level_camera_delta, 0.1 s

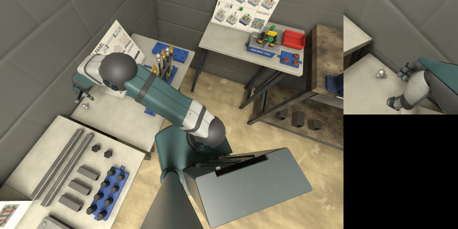R -519 682 382, -1 100 -2, -90 0 44, 55, tips 15 12 124, 24 82 125, 7 81 125. Base. Camera 814, 0 93 36, 100 0 0

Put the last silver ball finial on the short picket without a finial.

R450528490501494500501t500500500i500500500m500500500 B500500500
